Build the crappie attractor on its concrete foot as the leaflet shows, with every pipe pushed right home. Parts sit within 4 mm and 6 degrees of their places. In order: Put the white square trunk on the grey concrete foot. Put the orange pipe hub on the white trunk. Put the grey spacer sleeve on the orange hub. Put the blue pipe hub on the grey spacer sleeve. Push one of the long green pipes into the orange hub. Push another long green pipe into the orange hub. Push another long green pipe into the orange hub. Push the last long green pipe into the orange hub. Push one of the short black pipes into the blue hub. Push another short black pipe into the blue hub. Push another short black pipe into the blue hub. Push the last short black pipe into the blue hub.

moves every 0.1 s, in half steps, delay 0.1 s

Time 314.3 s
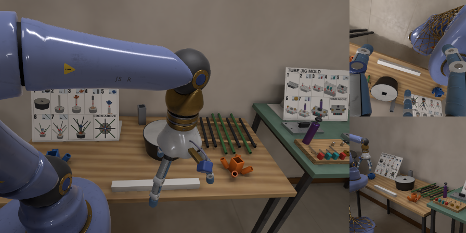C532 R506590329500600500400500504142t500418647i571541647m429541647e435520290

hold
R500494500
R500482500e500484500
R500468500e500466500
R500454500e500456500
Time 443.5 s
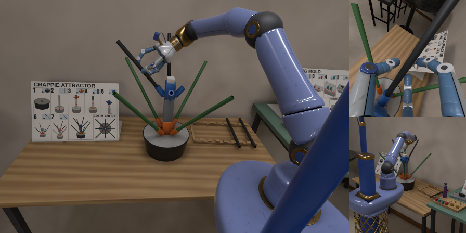C532 R472569447425560474475510596039t500473647i524514647m476514647e561517394

R560464519503498498500
R582464524508494497500
R603480531512486493500
R614502533515478490500
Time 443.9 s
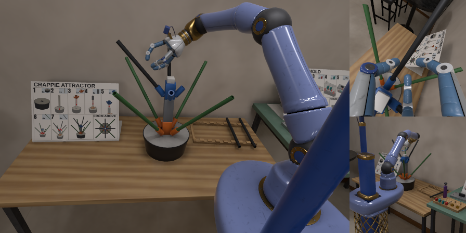C532 R485562451426562475473507596039t500473647i523514647m476514647e568515394

R615526534520472487500
R613542531523470484500
R607554530523470484500
R605564530522470483500
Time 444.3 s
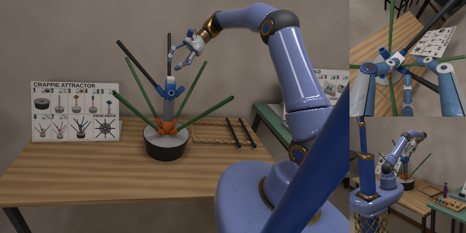C532 R506567457435571472458497591039t500473647i523514647m476514647e572516397

R602572530522470483500
R598574528520470484500
R593576529520470484500
R592580530520470484500
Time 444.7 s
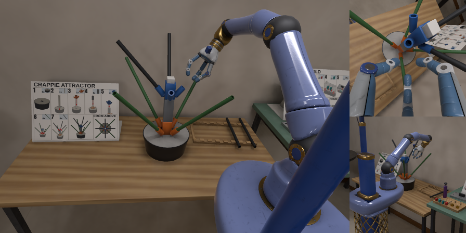C532 R528582463449582472439489579039t500473647i523514647m476514647e577520402

R589582529520470484500
R589582529520470484500
R586582529520470484500
R586584529520470484500e506524518
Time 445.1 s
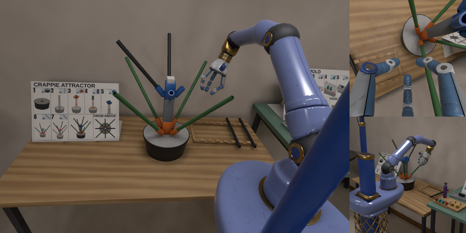C532 R550601470466591476421486559039t500473647i523514647m476514647e582527407

R585584530519470485500
R585584530519468485500
R586584532520468484500
R586584532520468484500
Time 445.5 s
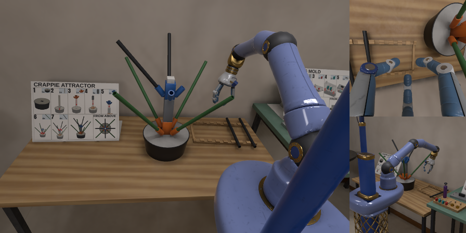C532 R568619477479596483408487538039t500473647i523514647m476514647e585533411

R585586535519466485500
R585586535519466485500
R581588533519468485500
R573588529517470486500
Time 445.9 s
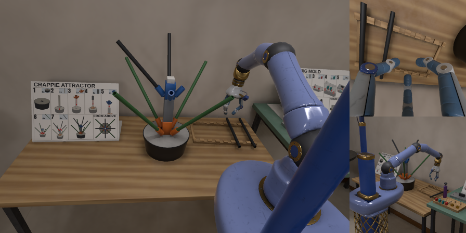C532 R586637484492599492401493514039t500473647i523514647m476514647e590542415

R553584522514478489500
R534576514509484493500
R516558508
R505538503
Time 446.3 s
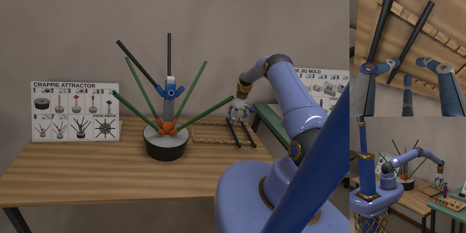C532 R597654488499600499400499498039t500473647i523514647m476514647e593552418

R500518500
hold
hold
R500516500502500499500
